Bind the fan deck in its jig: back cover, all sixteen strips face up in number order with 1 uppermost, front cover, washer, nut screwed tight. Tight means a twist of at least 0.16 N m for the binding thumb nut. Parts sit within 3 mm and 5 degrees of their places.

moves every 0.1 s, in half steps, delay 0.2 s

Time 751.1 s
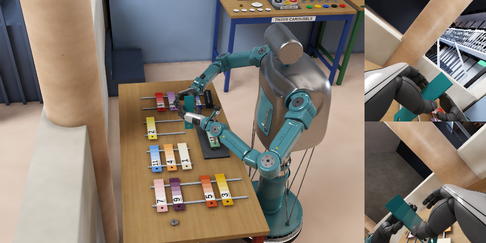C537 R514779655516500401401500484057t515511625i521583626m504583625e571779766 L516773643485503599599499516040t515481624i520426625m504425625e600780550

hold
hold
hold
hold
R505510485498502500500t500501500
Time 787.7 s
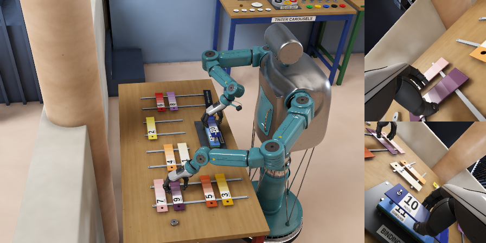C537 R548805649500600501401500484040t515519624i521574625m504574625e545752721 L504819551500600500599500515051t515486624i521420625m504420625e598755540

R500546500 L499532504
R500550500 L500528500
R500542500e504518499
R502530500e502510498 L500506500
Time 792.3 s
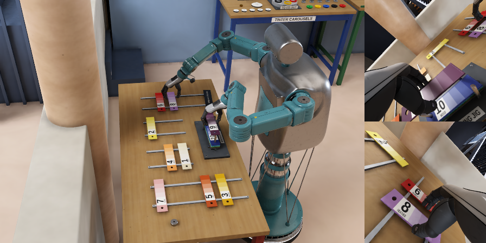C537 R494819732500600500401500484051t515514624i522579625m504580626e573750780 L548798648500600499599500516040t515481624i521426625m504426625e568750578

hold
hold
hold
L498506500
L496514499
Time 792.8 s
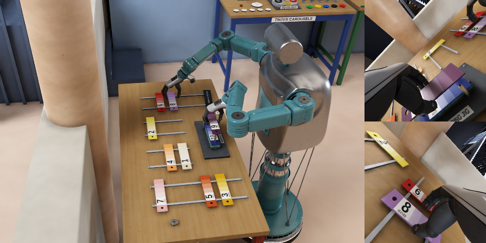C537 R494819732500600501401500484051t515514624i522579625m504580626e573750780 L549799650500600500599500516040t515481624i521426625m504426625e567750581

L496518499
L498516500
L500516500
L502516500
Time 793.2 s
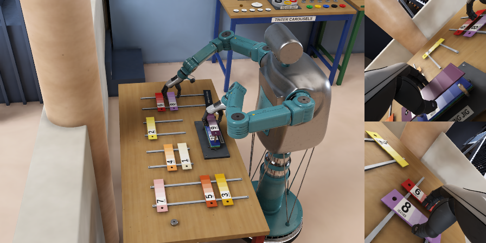C537 R494819732500600501401500484051t515514624i522579625m504580626e573750780 L548803650500600500599500515040t515481624i521426625m504426625e567751581

hold
L500502500
hold
hold
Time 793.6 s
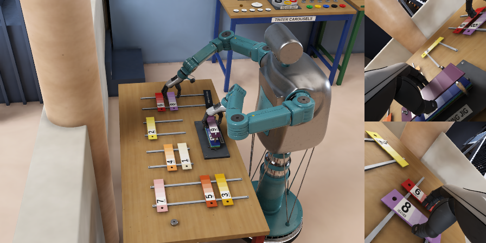C537 R494819732500600501401500484051t515514624i522579625m504580626e573750780 L548805650500600500599500515040t515481624i521426625m504426625e568753581

R500514500 L500514500
R502528500498500500500 L500528500500498500500
R502534500 L500542500
R500528502 L500546500
R500516500 L500540500e504518503
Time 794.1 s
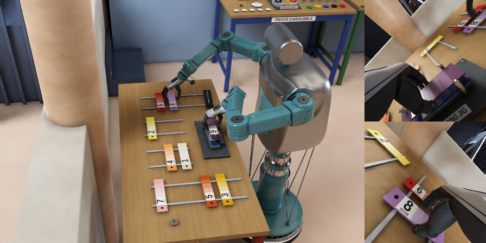C537 R494823732500600500401500484051t515514624i522579625m504580626e573752779 L548810650500600500599500516040t515481624i521426625m504426625e568756581

L500528500e502508502
L500514500
hold
hold
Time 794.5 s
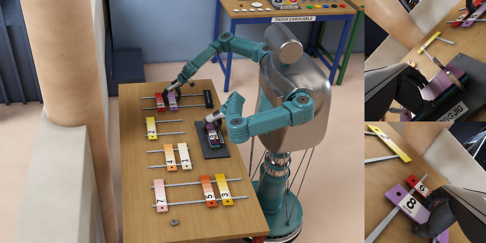C537 R494826732500600500401500484051t515514624i522579625m504580626e572753779 L548816650500600500599500516040t515481624i521426625m504426625e569759581

Rt500504500i500497500m500497500 Lt501488498i500508499m500504499
Rt500506500i500495500m500495500 Lt500496500i500503500m500502500
Ri500495500m500495500 Lt500501500i500499500m500499500
Rt500504500i500495500m500495500 Lt500501500i500499500
Rt500499500i499500500m500498500 Lt500501500i500498500m500498500
Rt500506499i499497499m500498499 Lt500502500i500498500m500497500
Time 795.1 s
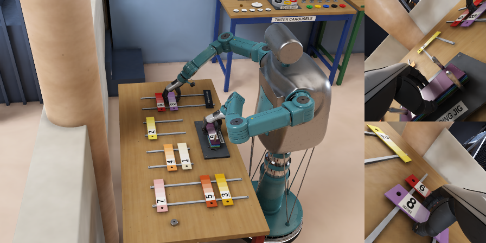C537 R494826732500600500401500484043t515518624i522575626m504576626e572753779 L548816650500600500599500516043t515483624i521425626m504425625e569759581

Rt501512498i500493499m500497499 Lt500504500i500496500m500496500
Rt501517497i500490498m500496498
Lt500502500
Rt501516497i499489498m500494499
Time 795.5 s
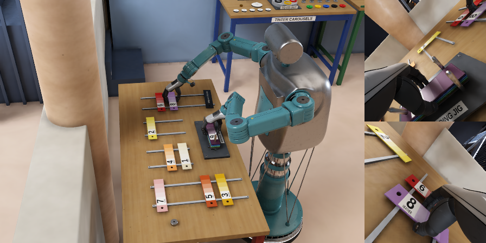C537 R494826732500600500401500484041t515518624i521574625m504575625e572753779 L548816650500600500599500516049t515485624i521422626m504421625e569759581

Rm500494499 L500498500
L500484500
R500498500 L498466498
R500484500 L492446487
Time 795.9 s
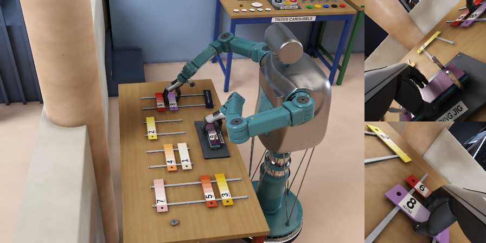C537 R494826732500600500401500484040t515519624i521574625m504574625e572753779 L548816650500600500599500516051t515487624i521421626m503420625e568758581

R503468496 L484434473
R514458478 L473428455
R527456458 L463432439m501500500e520450438
R538454437 L454456422e532462426
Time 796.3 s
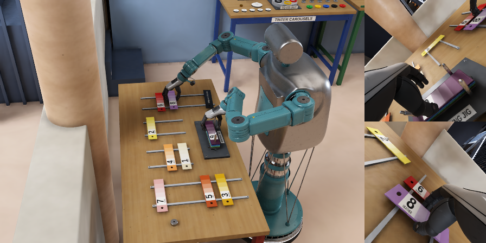C537 R496820730500600500401500484040t515519624i521574625m504574625e573751780 L545802644500600500599500516051t515487624i521421626m504420625e569751575

R549454423 L446482410e541480422
R554454416 L442500406
R554454414 L442508406
R554454416e468488471 L444516408
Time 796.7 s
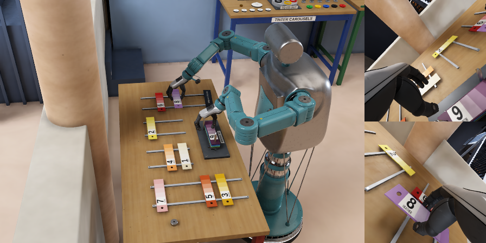C537 R504811717500600500401500484040t515519624i521574625m504574625e571749778 L535796629500600500599500516051t515487624i521421626m504420625e577746559

R554456416e463480466 L446522408
R556460414 L446528408
R557466412 L444530408
R557476410 L444528408
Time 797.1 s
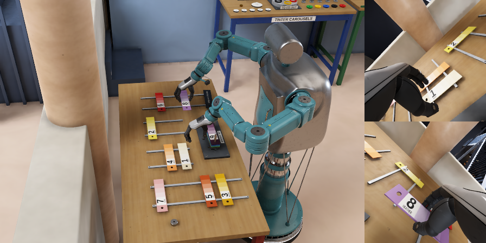C537 R517801697500600500401500485040t515519624i521574625m504574625e564746771 L522801607500600500599500516051t515487624i521421626m504420625e586748549

R559486408 L446528410e521504481
R559492408t500516497i500490498 L446528410
R559494408500500500500e452496405 L446528410
R559494408e458496396 L446528410
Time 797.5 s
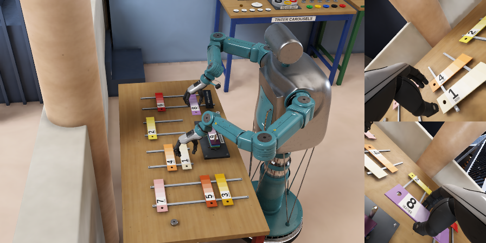C537 R529797678500600500401500485040t515519624i521574625m504574625e553746756 L510807588501600500599500516051t515487624i521421626m504420625e591749545

R559496408e465498389 L446528408500502502500
R559500408 L446528408
R554506414 L446528410
R541512436 L445528412
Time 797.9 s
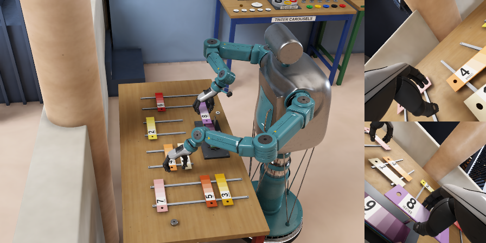C537 R542797659500600500401500485040t515519624i521574625m504574625e546745733 L499813568500600500599500515051t515487624i521421626m504420625e590752546

R524518463 L447526416
R510514485 L460522435
L472514457
L485506479
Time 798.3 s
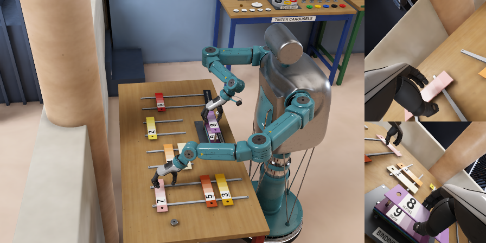C537 R548799649500600500401500485040t515519624i521574625m504574625e545748721 L489818553500600500599500515051t515487624i521421626m504420625e583756553

L493502493
L498500500
hold
hold
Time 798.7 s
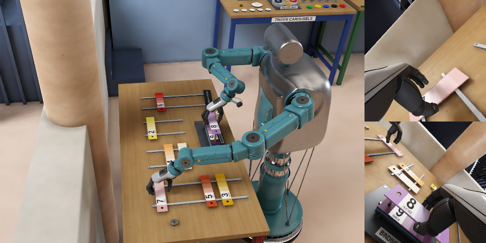C537 R548799649500600500401500485040t515519624i521574625m504574625e545748721 L486819548500600500599500515051t515487624i521421626m504420625e581757556

hold
R500506500
R500514500
R500518500
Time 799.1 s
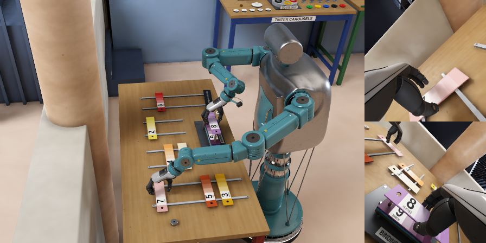C537 R548800649500600500401500485040t515519624i521574625m504574625e545749721 L486819548500600500599500515051t515487624i521421626m504420625e581757556

R500518500
R500516500
R500514500
hold
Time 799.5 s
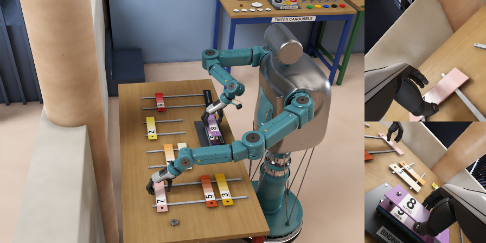C537 R548803649500600500401500485040t515519624i521574625m504574625e545751721 L486819548500600500599500515051t515487624i521421626m504420625e581757556

hold
hold
R500514500 L502514502
R500526500e502508500 L501526504
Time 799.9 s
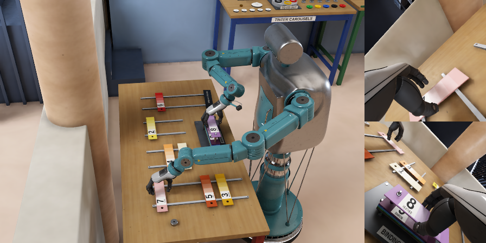C537 R548805649500600500401500485040t515519624i521574625m504574625e545751721 L486819548500600500599500515051t515487624i521421626m504420625e581757556

R500538500e502514500 L499532504
R500542500e502520500 L500526500
R500538500e502520500 L500518500
R500526500
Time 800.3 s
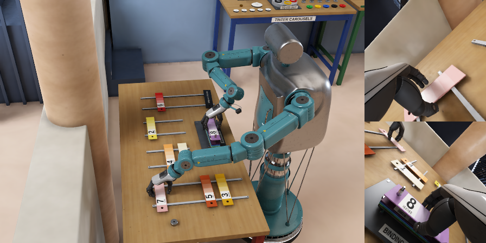C537 R548813649500600500401500485040t515519624i521574625m504574625e546755721 L487825549500600500599500515051t515487624i521421626m504420625e581760558

R500512500 L500500500
hold
hold
Rt501512498i500492499m500496499 Lt500497500i500503500m500503500
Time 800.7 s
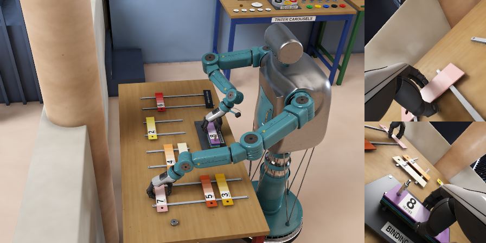C537 R548815649500600500401500485040t515519624i521574625m504574625e546756721 L486825549500600500599500515051t515487624i521421626m504420625e580761558

Rt500504500i500497500m500499500 Lt500495500i500505500m500505500
Rt500499500i500501500m500501500 Lt500495500i500505500m500505500
Rt500499500i500501500m500501500 Lt500495500i500506500m500505500
Rt500498500i500502500m500502500 Lt500501500i500506500m500505500
Rt500498500i500502500m500502500 Lt500497499i500502499m500501499
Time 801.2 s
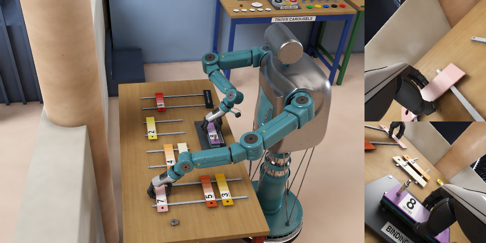C537 R548815649500600500401500485043t514517624i521575625m504576626e546756721 L486825549500600500599500515043t515483625i521425626m504425626e581761558

Rt500496500i500504500m500504500 Lt501489498i500505499m500501499
Rt500497500 Lt502482497i500507498m500502499
Li500509498m500504499
Rt501500500 Lt501484497i500511498m500506499
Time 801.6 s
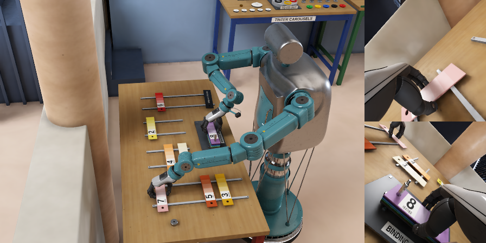C537 R548815649500600500401500485050t514514624i521579625m504579626e546756721 L486825549500600500599500515041t515482624i521426625m504426625e581761558

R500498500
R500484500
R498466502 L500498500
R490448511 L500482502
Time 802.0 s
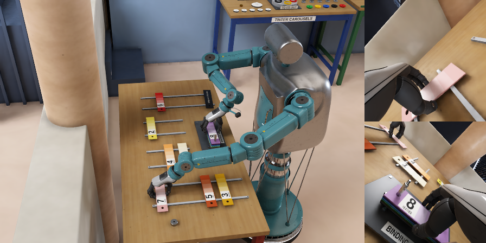C537 R548813649500600500401500485051t515514624i521579625m504580626e546756721 L486825549500600500599500515040t515481624i522427625m505426625e581761558

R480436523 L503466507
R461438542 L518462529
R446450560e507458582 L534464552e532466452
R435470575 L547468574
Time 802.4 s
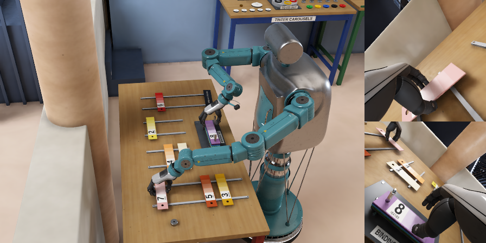C537 R542801656500600500401500485051t515514624i521579625m504580626e545749728 L489819553500600500599500515040t515481624i522427625m504426625e583758554

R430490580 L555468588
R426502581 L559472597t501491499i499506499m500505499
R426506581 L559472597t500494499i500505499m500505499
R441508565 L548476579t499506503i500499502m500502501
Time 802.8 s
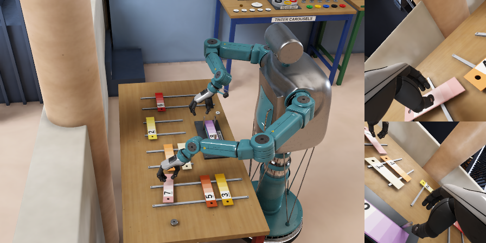C537 R527798672500600500401500484051t515514624i521579625m504580626e550746748 L500813571499600499599501515014t516465621i521438623m505433624e590752546

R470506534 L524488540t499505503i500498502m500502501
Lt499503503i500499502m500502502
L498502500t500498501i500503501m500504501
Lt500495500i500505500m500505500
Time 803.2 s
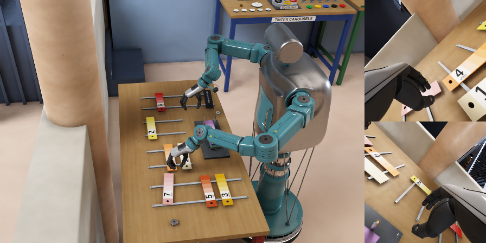C537 R521799679500600500401500484051t515514624i521579625m504580626e554746756 L505810579500600500599501516017t515469624i521438625m505436625e591751544

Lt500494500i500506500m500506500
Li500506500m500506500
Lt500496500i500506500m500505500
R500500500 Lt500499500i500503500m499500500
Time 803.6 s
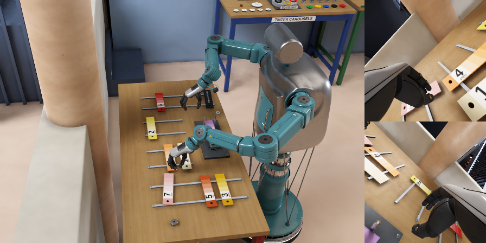C537 R521799679500600500401500485051t515514624i521579625m504580626e554746756 L505810579500600500599500515004t515463625i521444626m505443626e591751545

R490504511 L495504491500502500500t500508500i500491500m500493500
R478510525 L491508478500504500500t500514500i500485500m500488500
R458518546 L483516457500508500500t500518500i500481500m500488500
R441526565 L472524437500512500500t500518500i500482500m500486500
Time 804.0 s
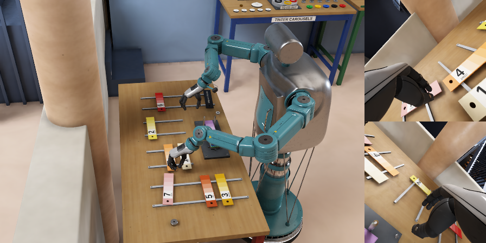C537 R518801682500600500401500484051t515514624i521579625m504580626e555747758 L504811576500600500599500513021t515471625i521436626m504435626e591751545

R431530578 L466528424500512500500m500487500
R428532584e528504539 L466530424500514500500
R426532583 L474524437500512500500
R426532583 L481516454500508500500
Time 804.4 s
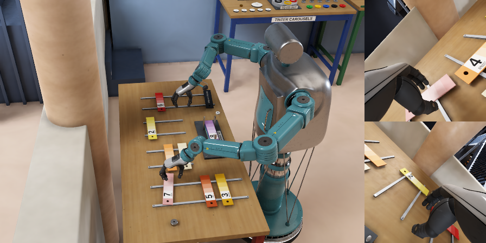C537 R504807699500600500401500485051t515514624i521579625m504580626e561748767 L497817561500600500600500504050t515486625i521421626m504421626e591754546

R428532582 L490510476
R428532582 L495504491500502502500
R428530582
R428530580e495506493
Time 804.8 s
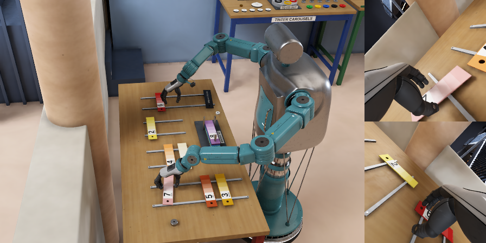C537 R488814716501600500401501484051t515514624i521579625m504580626e563750770 L495819556500600500600500501051t515486625i521421626m504420626e589756547

R441524567e490504488
R456518548
R475510526
hold
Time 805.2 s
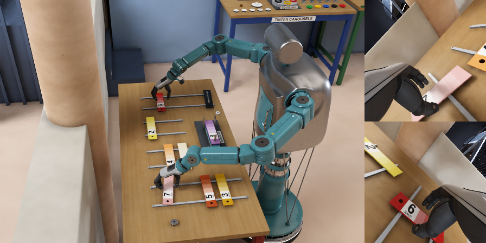C537 R477819728500600500401500484051t515514624i521579625m504580626e562752768 L495819556500600500600500501051t515486625i521421626m504420626e589756547

hold
hold
hold
hold
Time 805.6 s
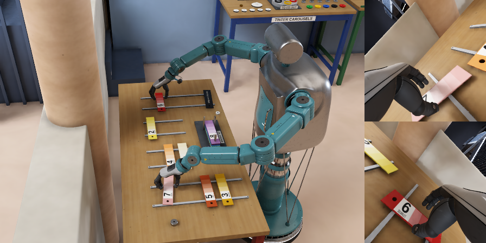C537 R476819729500600500401500485051t515514624i521579625m504580626e562752768 L495819556500600500600500501051t515486625i521421626m504420626e589756547

L500512502
L501526504
L501532504
L500528502
L500516500498500500500
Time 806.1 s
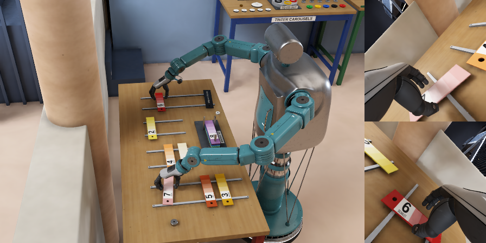C537 R476819729500600500401500485051t515514624i521579625m504580626e562752768 L495823557500600500600500501051t515486625i521421626m504420626e589758548

hold
L500500500
hold
Lt500496500i500504500m500503500
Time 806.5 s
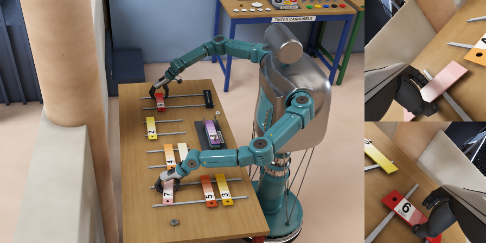C537 R476819729500600500401500485051t515514624i521579625m504580626e562752768 L495825557500600500600500501051t515486625i521421626m504420626e589759549

Lt500494500i500506500m500505500
Lt500494500i500506500m500505500
Lt500495500i500507500m500505500
Lt500499500i500503500m500501500
Lt500493499i500505499m500502499
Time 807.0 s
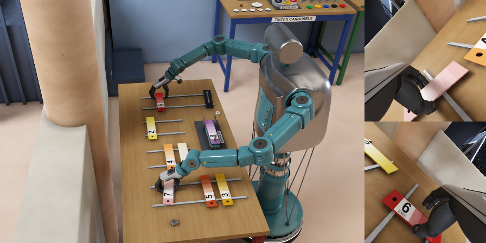C537 R476819729500600500401500485051t515514624i521579625m504580626e562752768 L495825557500600500600500501042t515483625i521426626m504426626e589759549

Lt501486498i500508498m500503499
Lt501482496i500511497m500505498
hold
Lt501482496i499513497m500506498
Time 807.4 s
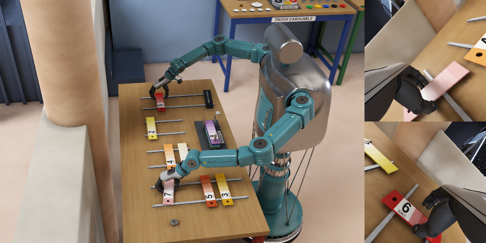C537 R476819729500600500401500485051t515514624i521579625m504580626e562752768 L495825557500600499600500501040t515481625i521427626m504426625e589759549

L500496500m500506499
L500482500
L503468507e504478490
L518462527
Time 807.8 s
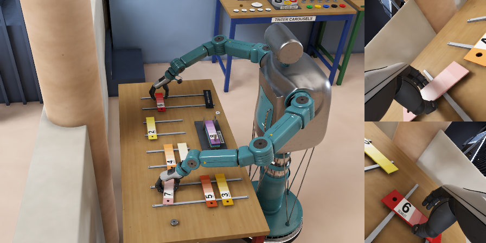C537 R476819729500600500401500485051t515514624i521579625m504580626e562752768 L495824557500600499600500501040t515481624i521427625m504426625e589758548

L532460552500498500500
L544462576500496500500
L550464589502494498500
L554466594
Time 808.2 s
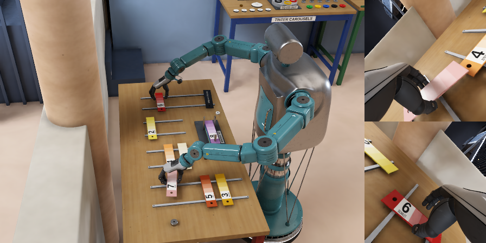C537 R476819729500600500401500485051t515514624i521579625m504580626e562752768 L501816567500600499600500502040t515481624i521427625m504426625e593753544

L556466594500496498500
L557466596500496500500e496484501
L555466596500496500500e486486510
L555468596500496498500e479488515
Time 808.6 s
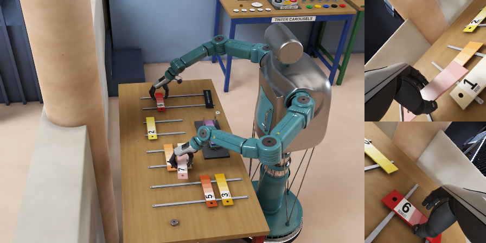C537 R476819729500600500401500485051t515514624i521579625m504580626e562752768 L513809586500600499600500506040t515481624i521427625m504426625e594750542

L555468596502496498500e472488522
L556466594500496498500
L556466594500496500500
L555470596500496500500
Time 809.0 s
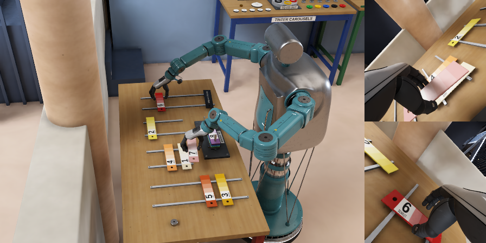C537 R476819729500600500401500485051t515514624i521579625m504580626e562752768 L525802606500600500600500509040t515481624i521427625m504426625e589748547

L555476596500496498500
L557484598500496498500e447492566
L557492598500496498500e445494578
L557500596500496500500e448502587
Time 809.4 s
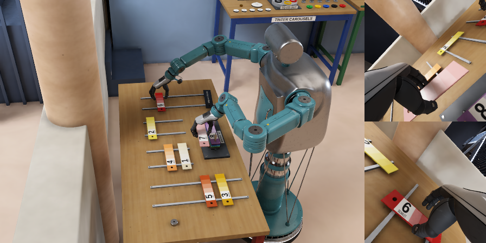C537 R476819729500600500401500485051t515514624i521579625m504580626e562752768 L538796630500600500599500512040t515481624i521427625m504426625e578747558

L554508592500496500500e455512590
L541514569e470514572
L526518543500498498500
L511514518
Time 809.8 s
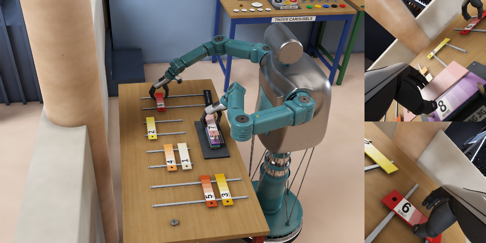C537 R476819729500600500401500485051t515514624i521579625m504580626e562752768 L547797645500600500599500515040t515481624i521427625m504426625e569748576

L501506504
R500500500
hold
hold
L498506500500498500500
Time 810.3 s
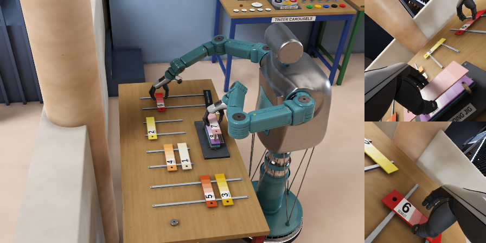C537 R476819729500600500401500485051t515514624i521579625m504580626e562752768 L549799648501600500599499515040t515481624i521427625m504426625e568750578

L496512499500496500500
L496516499
L498518500
L500518500
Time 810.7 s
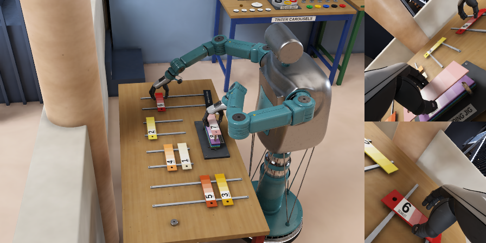C537 R476819729500600500401500485051t515514624i521579625m504580626e562752768 L548801647501600500599499517040t515481624i521427625m504426625e568751579

L500516500
L500510500
hold
hold
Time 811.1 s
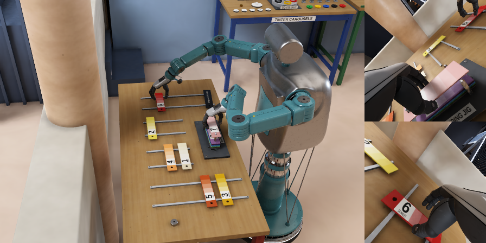C537 R476819729500600500401500485051t515514624i521579625m504580626e562752768 L548805647501600500599499517040t515481624i521427625m504426625e568753579

hold
R500514500 L500512500498500500500
R502528500 L500524500
R502534500 L500534500t502483497i500512498
R500528500 L500538500
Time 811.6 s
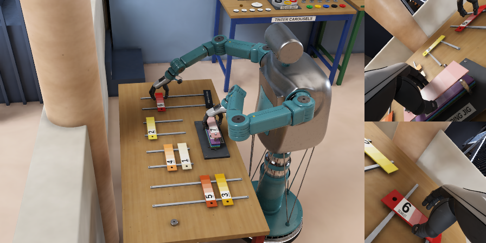C537 R477822729500600500401500485051t515514624i521579625m504580626e562753767 L548807647501600499599499517040t515481624i521427625m504426625e568754579

R500516500 L500532500e502512502
L500522500
L500510500
hold
